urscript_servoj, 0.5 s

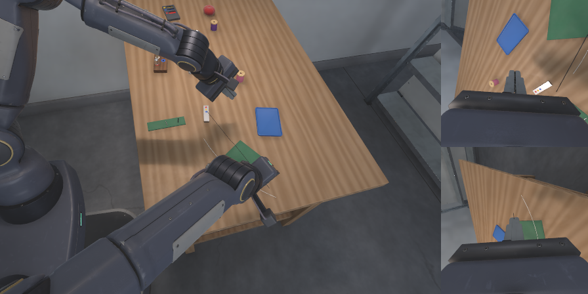R joints -22 55 5 70 141 -32 113, 664 57 109, 53 23 -81, -74 -33 -58, 0. L joints 28 35 30 86 -64 41 150, 632 337 129, 53 14 -84, -71 -47 -53, 1. Torso joints 400. Camera 476 -145 681, 14 48 -87, 98 -17 7
servoj([-0.3907, 0.9599, 0.0789, 1.2215, 2.4659, -0.5584, 1.9773]) # right
rq_move(255) # right
servoj([0.4808, 0.6061, 0.5289, 1.4932, -1.1198, 0.7199, 2.6206]) # left
rq_move(252) # left
set_torso([0.400])

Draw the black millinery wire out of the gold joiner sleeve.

servoj([-0.3914, 0.9878, 0.2100, 1.1824, 2.5151, -0.9722, 1.8349]) # right
servoj([0.4404, 0.7979, 0.5591, 1.1851, -0.9567, 0.7510, 2.7232]) # left
rq_move(255) # left
set_torso([0.399])
